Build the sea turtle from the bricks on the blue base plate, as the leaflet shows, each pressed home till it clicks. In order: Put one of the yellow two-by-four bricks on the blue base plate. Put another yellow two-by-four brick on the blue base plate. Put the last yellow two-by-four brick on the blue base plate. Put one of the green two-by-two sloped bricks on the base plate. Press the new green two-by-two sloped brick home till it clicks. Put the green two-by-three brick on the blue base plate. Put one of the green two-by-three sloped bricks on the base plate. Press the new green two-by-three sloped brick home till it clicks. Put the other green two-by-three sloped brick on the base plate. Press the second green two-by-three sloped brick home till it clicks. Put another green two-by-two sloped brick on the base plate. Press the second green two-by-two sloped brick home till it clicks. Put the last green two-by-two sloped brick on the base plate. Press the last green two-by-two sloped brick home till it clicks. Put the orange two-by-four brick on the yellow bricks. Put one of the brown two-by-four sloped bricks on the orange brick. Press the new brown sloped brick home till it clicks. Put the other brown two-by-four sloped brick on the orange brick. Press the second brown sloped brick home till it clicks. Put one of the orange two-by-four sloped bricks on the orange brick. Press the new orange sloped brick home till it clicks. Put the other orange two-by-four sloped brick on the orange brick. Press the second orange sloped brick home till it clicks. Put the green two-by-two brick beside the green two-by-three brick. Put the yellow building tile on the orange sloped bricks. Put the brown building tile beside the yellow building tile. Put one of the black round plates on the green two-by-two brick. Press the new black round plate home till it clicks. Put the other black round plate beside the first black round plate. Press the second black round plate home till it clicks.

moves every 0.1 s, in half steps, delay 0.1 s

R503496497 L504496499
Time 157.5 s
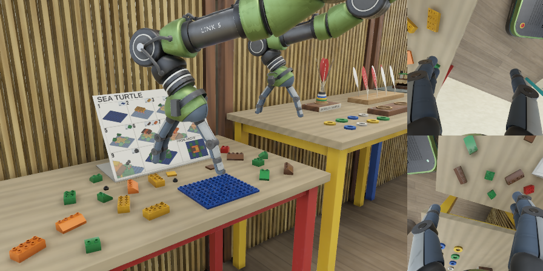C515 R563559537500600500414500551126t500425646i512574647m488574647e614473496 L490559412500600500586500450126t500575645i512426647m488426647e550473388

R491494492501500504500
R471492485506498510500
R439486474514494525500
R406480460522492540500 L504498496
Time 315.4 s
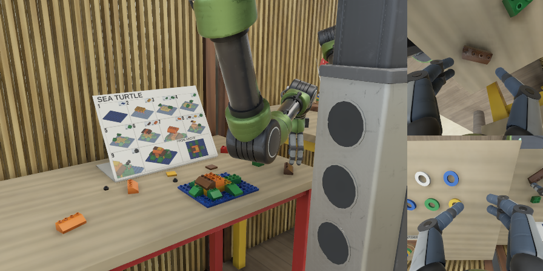C515 R623554566500600500425500434041t500470645i512529647m488529647e607551486 L574595521499600500511500599075t500547645i512454646m488454647e527553432

hold
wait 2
R498498498
L496498499
hold
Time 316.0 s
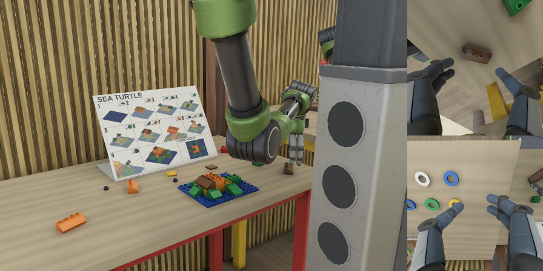C515 R623554566500600500425500434041t500470645i512529647m488529647e607551487 L574595521500600501511499599075t500547645i512454646m488454647e527553431

hold
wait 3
R498500498 L498500498
Re501494496 Le500492500
Re500490492 Le498486500
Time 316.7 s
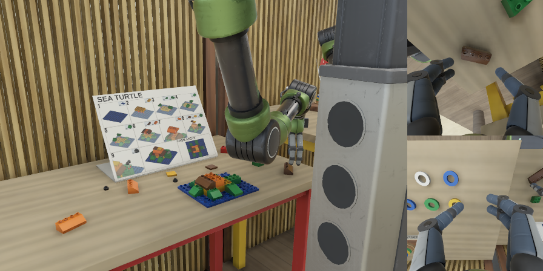C515 R623554566500600500424500434041t500470645i512529647m488529647e607551487 L574595522500600501511499599075t500547645i512454646m488454647e527553431

Re501482488 Le498476500
Re500478484 Le498472498
Re500474482 L501500496e498466498
Re500470480 Le498460498
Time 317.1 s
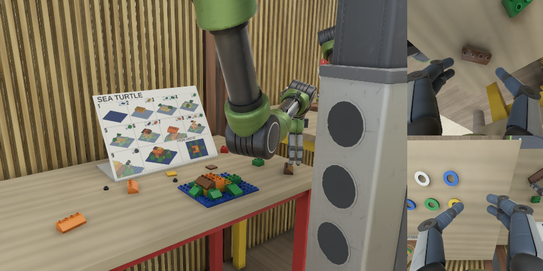C515 R622554567500600500425500434041t500470645i512529647m488529647e607549485 L574595522500600501510499599075t500547645i512454646m488454647e526550431

Re499466477 Le498456500
Re499462475 Le498450500
Re499458475 Le500446500
Re499456475 Le500444502
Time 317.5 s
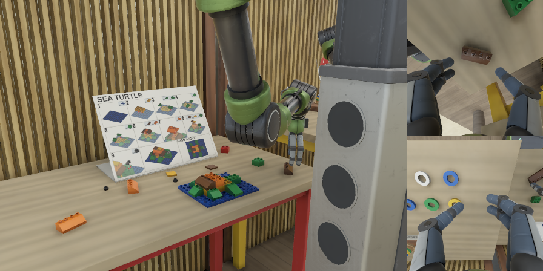C515 R622554566500600500425500434041t500470645i512529647m488529647e607543481 L574595521500600500510500599075t500547645i512454646m488454647e526544430

Re499454475 Le500444502
Re499454477 Le501442504
Re499454477 Le503442507
Re500452480 Le503442507
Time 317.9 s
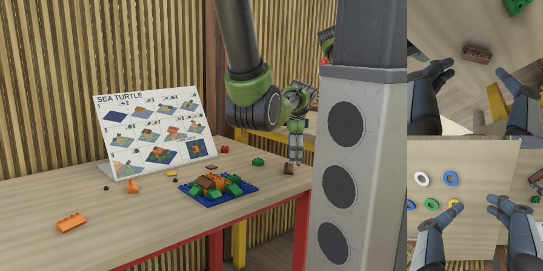C515 R622554567500600500425500434041t500470645i512529647m488529647e607536477 L574595521500600500511500599075t500547645i512454646m488454647e526535430

Re500452480 Le504440509
Re500450482 L498498498e504438509
Re500450484 Le506438511
Re499454485 L498498498e506442511
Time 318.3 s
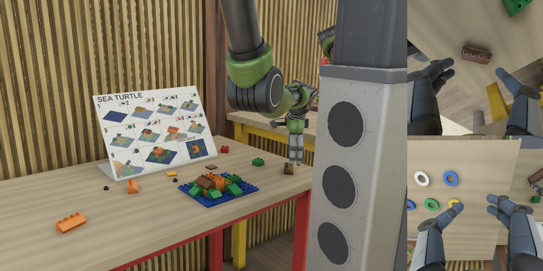C515 R622554567500600500425500434041t500470645i512529647m488529647e607528474 L574595522500600500510500599075t500547645i512454646m488454647e527525431

Re501458488 Le506448511
Re500464492 Le506454511
Re499470494 Le506460511
R499496496e501474494 L498496498e506468510
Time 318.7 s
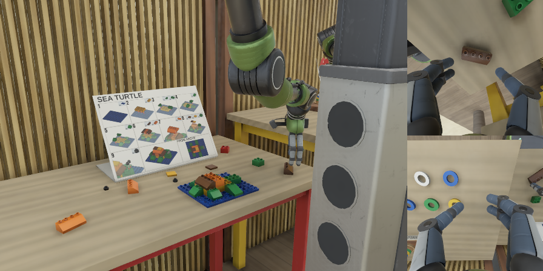C515 R622554566500600500424500434041t500470645i512529647m488529647e607521471 L574595521500600500510500599075t500547645i512454646m488454647e528516433

Re501480496 Le504474509
hold
R500496498
hold
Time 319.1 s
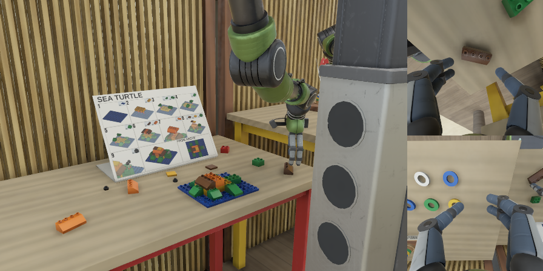C515 R622554566500600500425500434041t500470645i512529647m488529647e607518470 L574595521500600501510500599075t500547645i512454646m488454647e528511434

hold
R498496498
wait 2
L498500498
L490516500
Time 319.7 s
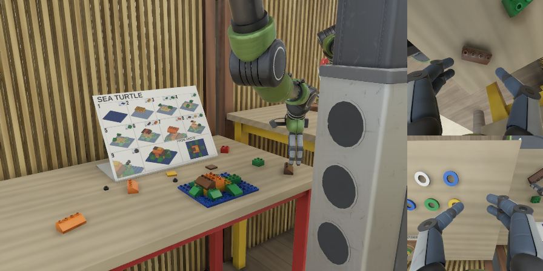C515 R623554566500600500425500434041t500470645i512529647m488529647e607518470 L574595521500600501510499599075t500547645i512454646m488454647e528511434

L483536502498498500500
L483548502
L489548502
L496534499
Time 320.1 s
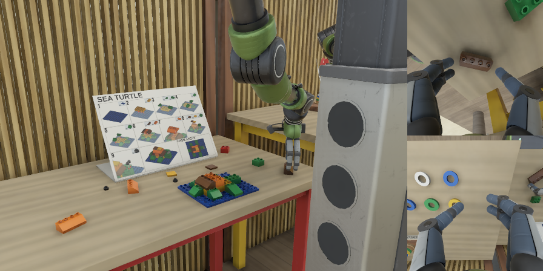C515 R622554566500600500425500434041t500470645i512529647m488529647e607518470 L572601522500600500510500600075t500547645i512454646m488454647e529510436

hold
hold
hold
hold
Lt500492500i500513500
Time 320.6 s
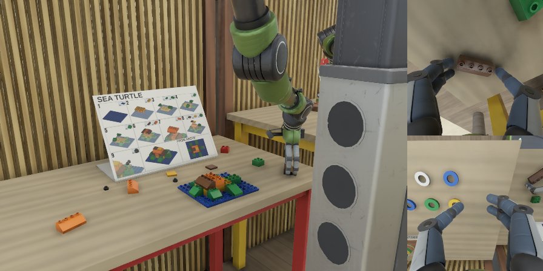C515 R623554566500600500425500434041t500470645i512529647m488529647e607518470 L572604522500600500510500600075t500547645i512454646m488454647e530509439

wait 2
Li500505500
Lt500496500i500507500
Lt500494500i500510500
Lt500493500i500513499
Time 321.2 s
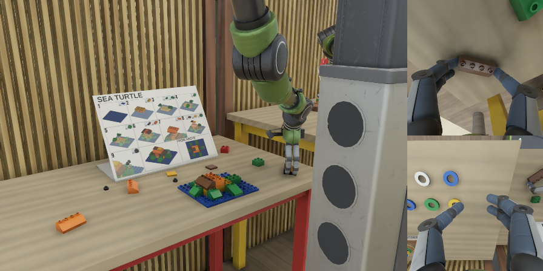C515 R623554566500600500425500434041t500470645i512529647m488529647e607518470 L572604522500600500510500600064t500540646i512464647m488454647e530509439

Lt500491499i500515498
Lt500490499i500517497
Lt500489498i500518495
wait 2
L498496498
L498490498
L491474494500498498500
L478460487500492498500
